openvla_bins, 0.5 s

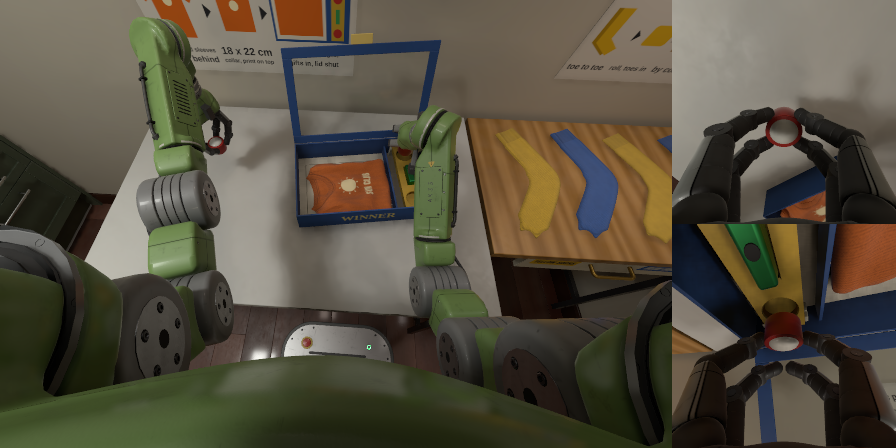R 201 -239 767, 4 -25 97, -99 -11 1, 36, tips 18 -26 147, 18 26 147, -18 9 142, -18 -9 142. L -318 -216 726, 0 44 90, 53 -76 37, 21, tips 18 18 146, 18 -18 146, -18 -19 146, -18 18 146. Base. Camera 677, 0 -44 -90

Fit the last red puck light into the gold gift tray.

129 128 128 128 128 128 43 128 128 128 128 128 128 128 128 128 128 128 128 128 128 128 128 128 128 13 128 128 128 128 128 128 128 128 128 128 128 128 128 128 128
